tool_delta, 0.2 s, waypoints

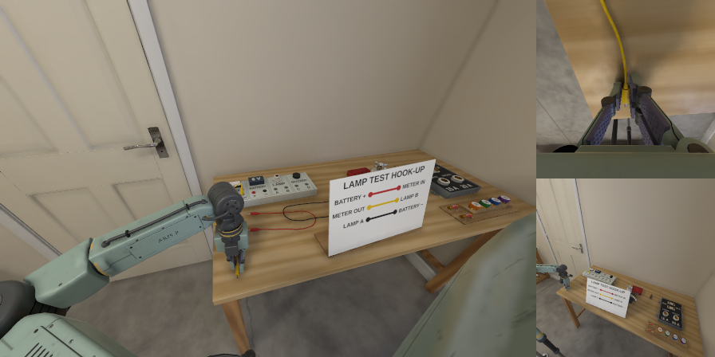R -95 531 289, 2 100 -8, 99 -1 15, 11. Base. Head -33 36. Camera 551, 0 59 81, 100 0 0

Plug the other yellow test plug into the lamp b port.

R501500496501501500489 B500500500
